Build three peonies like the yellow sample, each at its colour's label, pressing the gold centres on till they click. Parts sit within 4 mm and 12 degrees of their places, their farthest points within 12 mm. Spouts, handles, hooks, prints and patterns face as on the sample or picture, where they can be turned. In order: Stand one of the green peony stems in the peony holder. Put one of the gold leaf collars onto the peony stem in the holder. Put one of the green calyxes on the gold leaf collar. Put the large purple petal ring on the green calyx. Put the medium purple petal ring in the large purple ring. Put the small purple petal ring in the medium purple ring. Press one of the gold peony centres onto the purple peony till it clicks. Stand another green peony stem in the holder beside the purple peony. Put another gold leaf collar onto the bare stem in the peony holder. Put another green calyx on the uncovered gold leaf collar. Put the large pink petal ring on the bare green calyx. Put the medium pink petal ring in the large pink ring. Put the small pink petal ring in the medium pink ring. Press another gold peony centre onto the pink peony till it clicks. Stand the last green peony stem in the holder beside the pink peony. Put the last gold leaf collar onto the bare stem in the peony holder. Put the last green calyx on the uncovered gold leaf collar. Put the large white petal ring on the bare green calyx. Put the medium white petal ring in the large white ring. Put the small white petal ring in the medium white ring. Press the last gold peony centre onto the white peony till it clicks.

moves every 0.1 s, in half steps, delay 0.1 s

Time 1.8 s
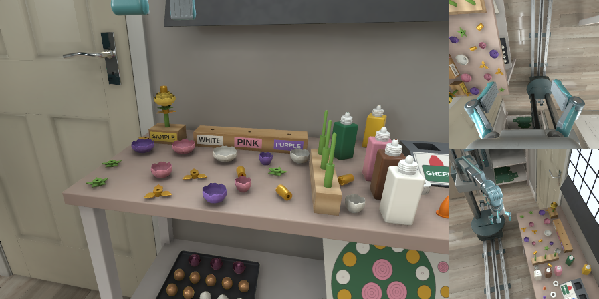C522 R484498324500600500476500403096e460448322

hold
B505500500
B518500500
B535500499
B547500499
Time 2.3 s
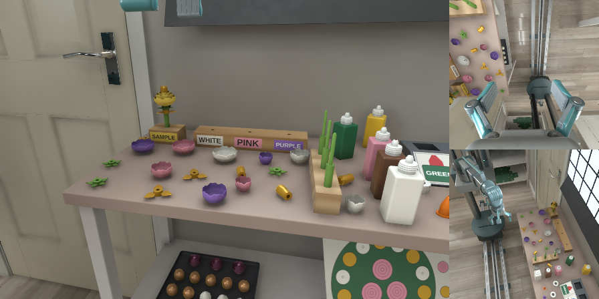C522 R490497322500600500476500403096e467448320

B552501499
B547501499
B536500499
B518500500
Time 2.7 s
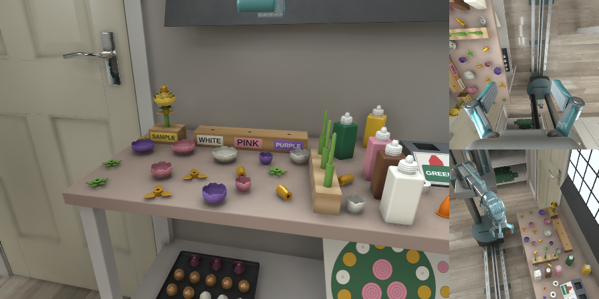C522 R511498316500600500475500403096e486448315

hold
hold
hold
hold
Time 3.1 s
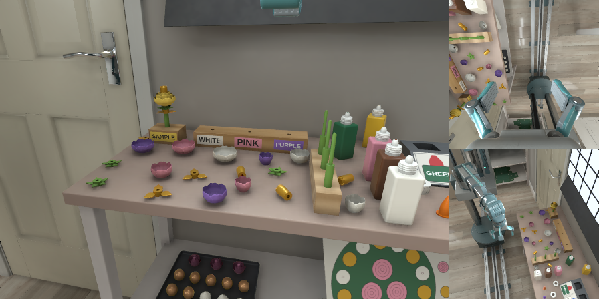C522 R511497316500600500475500403096e487448315

hold
hold
hold
hold
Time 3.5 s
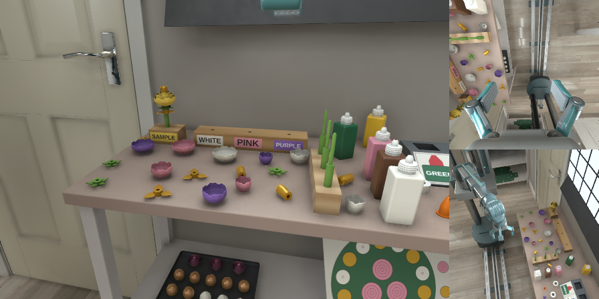C522 R511498316500600500475500403096e487448315

hold
R499504508500492500500
R499510520500484503500
R497518542501466504500
R496528565501450507500
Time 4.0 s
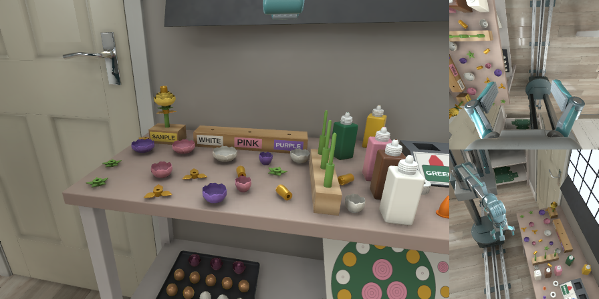C522 R511499319499600500482500402096e487449317

R495536582499436508500
R494540593499428508500
R494542596498424510500
R494542599498422510500
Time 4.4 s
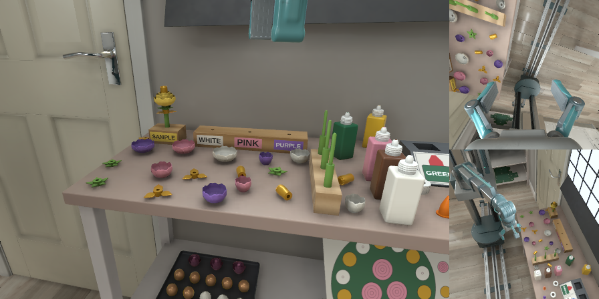C522 R510504330495600499513499401096e489452325

R494544599496422511500
R494542599496422511500
R495542597495422510500
R495544597494422508500
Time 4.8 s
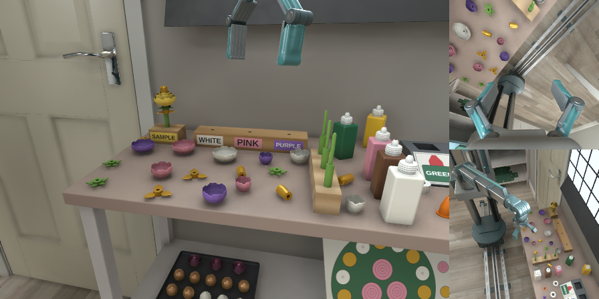C522 R509511348491599493558500418096e491460345

R495542597494422508500
R494542599492422507500
R495540592492426507500
R496536583493432504500
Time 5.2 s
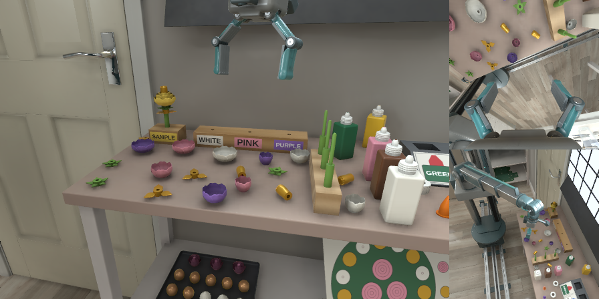C522 R508518363491598485586500449096e490466363

R497530566494446502500
R497524551496460501500
R498514531497476500500
R499508517498486501500
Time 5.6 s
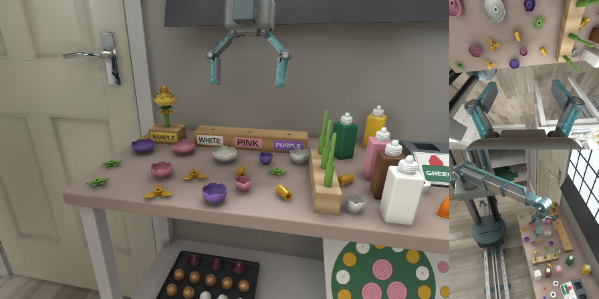C522 R508522372495598480596500473096e488470373

R499502508
hold
hold
R500500500
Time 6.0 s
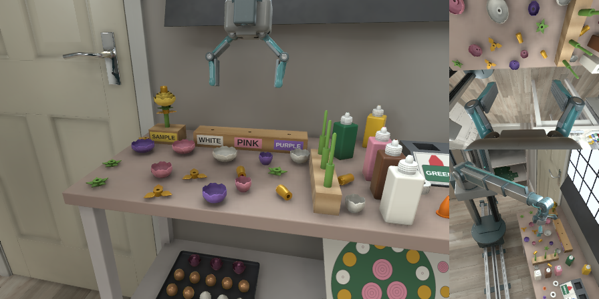C522 R508522373495598480597500475096e488470374

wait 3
R515504505504500499500
R533508511510500496500
R568514523522500494500
R598520533533500492500
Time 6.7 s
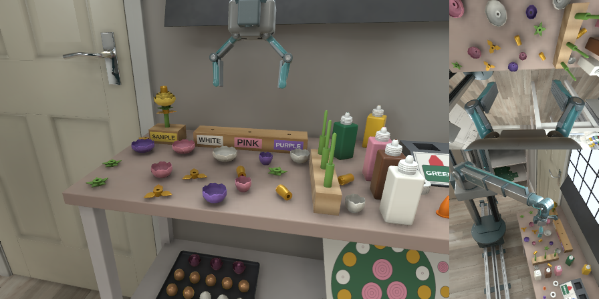C522 R512523375496599484597500476096e492471374

R623524541539500490500
R636528546543500489460
R637528547545500487460
R630524545543500489460
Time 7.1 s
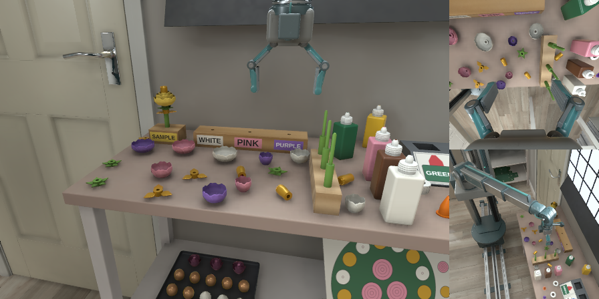C522 R529527380500600503597500476094e503472370

R608520538536500490460
R583514528527500492460
R554510519519500494460
R530506510512500495471
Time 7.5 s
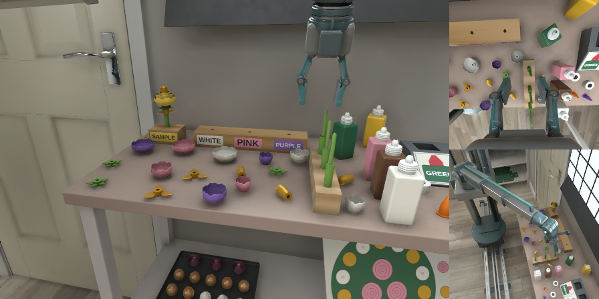C522 R547530387505597522597500476036e520477366

R514502504506500498500
hold
hold
hold
hold
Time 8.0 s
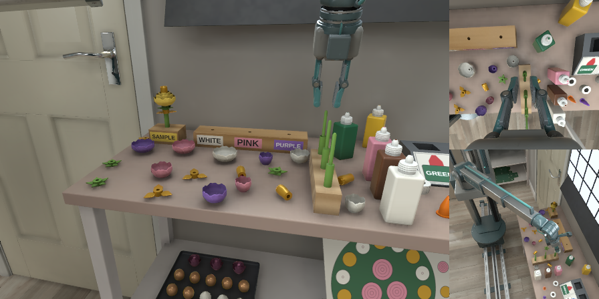C522 R548531387506597525597500476022e521478365

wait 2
R501514502
R501530502
R503556500
R503576500
R503588500
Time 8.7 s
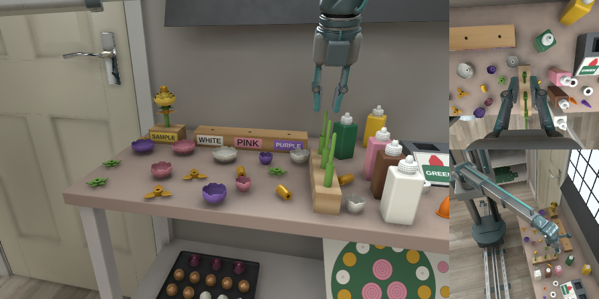C522 R549536387506597525597500476022e521484365

R503590500
R500576500
R500560500
R500540500
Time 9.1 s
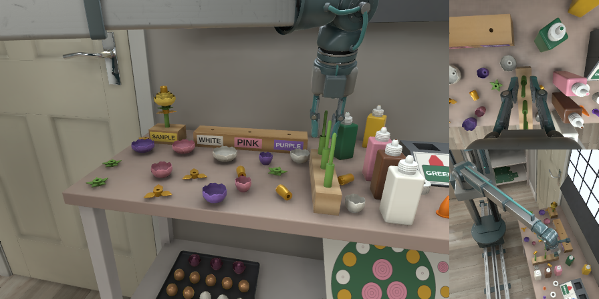C522 R549549387506597525597500476022e522495365

R500524500
hold
hold
hold
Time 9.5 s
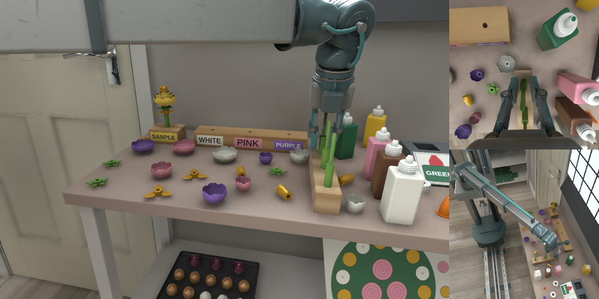C522 R549553387507597525597500476022e522497365

R500500500500500500485
hold
hold
hold
hold
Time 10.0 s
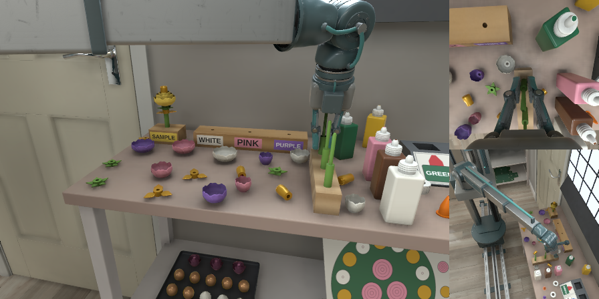C522 R549553387507597525597500476012e522497365

hold
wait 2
R500484500
R500466500
R500430500
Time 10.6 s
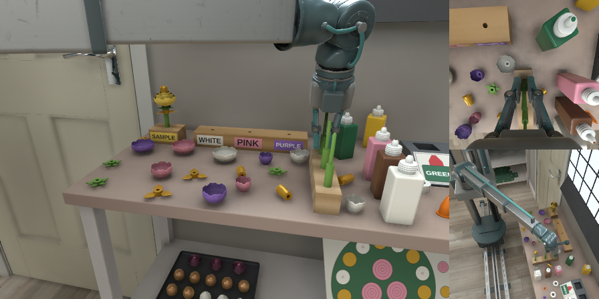C522 R549551387506597525597500476012e522496365

R498406504
R490412528
R481438557
R472478589
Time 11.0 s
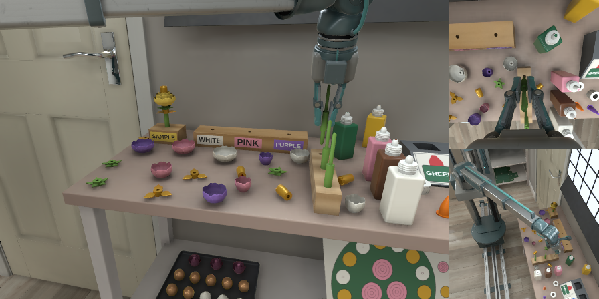C522 R548538390507597525597500476012e521484368

R466506610
R463522618
R463530615
R470526599
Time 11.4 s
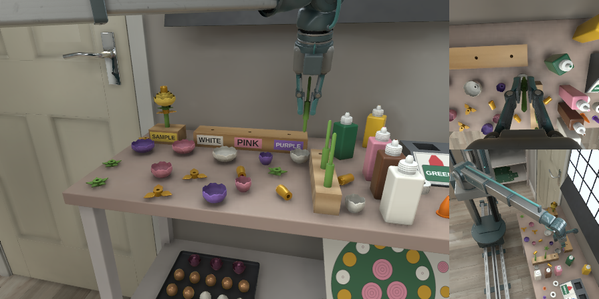C522 R542540408506597525597500476012e516486383

R477522576
R486514547
R491508526
hold
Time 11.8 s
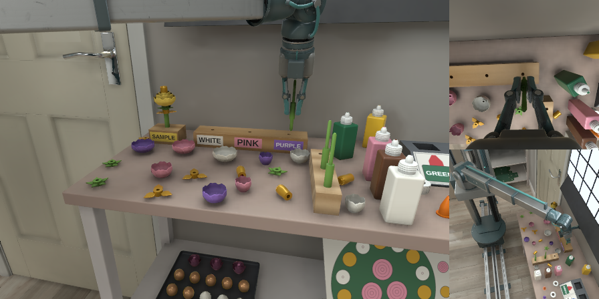C522 R540543417507597525597500476012e514488392

hold
hold
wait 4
R498508501
R498516501
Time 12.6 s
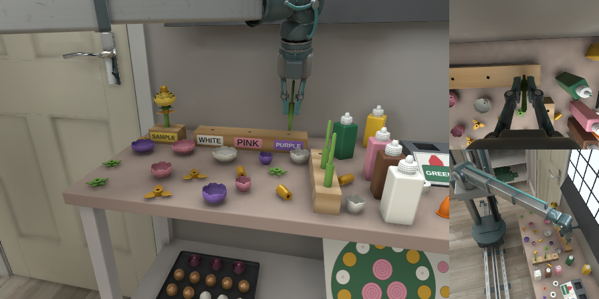C522 R539543418506597525597500476012e513489393

R498530501
R500538500
R500544500
R500542500
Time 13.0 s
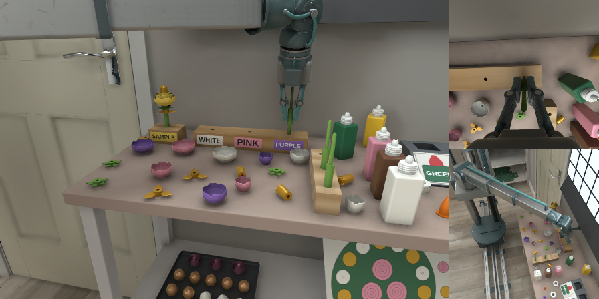C522 R539548418507597525597500476012e513493393

R500534500
R500522500
hold
hold
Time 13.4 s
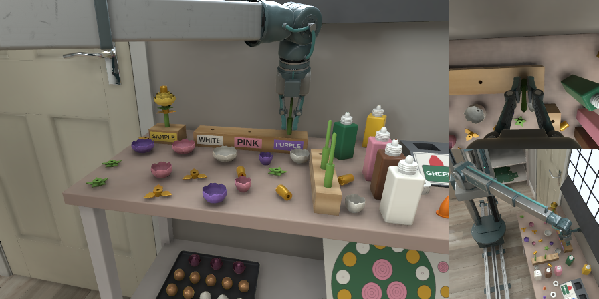C522 R539553418506597525597500476012e513497393

hold
hold
R500500500500500500510
hold
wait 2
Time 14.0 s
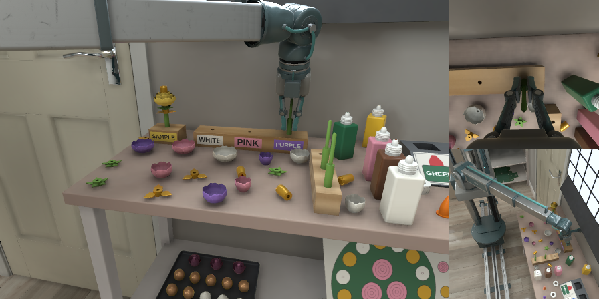C522 R539553418506597525597500476017e513497393

hold
hold
R498494494
R495484483
R487468461
